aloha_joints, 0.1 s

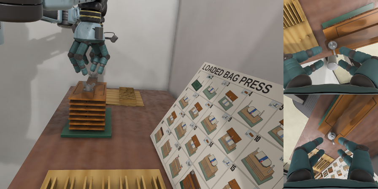R joints 83 18 -77 100 85 -101 38, 415 0 220, 0 0 -100, 73 68 0, 35, tips 19 -26 131, 19 25 130, -19 26 131, -19 -25 131. L joints 75 60 -72 123 -94 98 -44, 401 209 197, 0 0 -100, -28 -96 0, 35, tips 19 25 109, 19 -26 110, -19 -25 109, -19 26 110. Torso joints 742. Base. Camera 517 -639 333, 10 96 -27, 99 -7 10
[1.317, 1.044, -1.265, 2.144, -1.636, 1.708, -0.774, 0.31, 0.019, 0.025, 0.109, 0.019, -0.026, 0.110, -0.019, -0.025, 0.109, -0.019, 0.026, 0.110, 1.448, 0.306, -1.350, 1.748, 1.482, -1.769, 0.667, 0.31, 0.019, -0.026, 0.131, 0.019, 0.025, 0.130, -0.019, 0.026, 0.131, -0.019, -0.025, 0.131, 0.742, 0.000, 0.000, 0.000]

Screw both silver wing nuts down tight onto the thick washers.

[1.381, 1.125, -1.198, 2.131, -1.535, 1.783, -0.856, 0.30, 0.019, 0.026, 0.109, 0.019, -0.026, 0.110, -0.019, -0.026, 0.109, -0.019, 0.025, 0.110, 1.555, 0.406, -1.336, 1.800, 1.607, -1.796, 0.644, 0.32, 0.019, -0.026, 0.131, 0.019, 0.026, 0.131, -0.019, 0.026, 0.131, -0.019, -0.026, 0.131, 0.740, 0.000, 0.000, 0.000]
